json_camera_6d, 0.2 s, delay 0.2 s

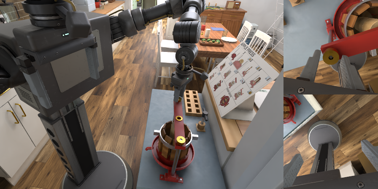R -141 -19 333, -1 80 60, -53 50 -68, 110. L 171 10 750, -1 80 60, -65 45 -62, 38. Base. Camera 1502, 1 -80 -60
{"right": {"position": [-0.141, -0.019, 0.333], "rotation": [0.846, 0.327, -0.421, -0.533, 0.500, -0.682], "gripper": 0.110}, "left": {"position": [0.171, 0.010, 0.750], "rotation": [0.764, 0.393, -0.512, -0.645, 0.448, -0.619], "gripper": 0.038}, "base": [0.000, 0.000, 0.000]}

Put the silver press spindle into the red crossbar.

{"right": {"position": [-0.142, -0.019, 0.333], "rotation": [0.846, 0.327, -0.421, -0.533, 0.500, -0.682], "gripper": 0.110}, "left": {"position": [0.223, -0.019, 0.754], "rotation": [0.958, 0.177, -0.224, -0.285, 0.568, -0.772], "gripper": 0.048}, "base": [0.000, 0.000, 0.001]}
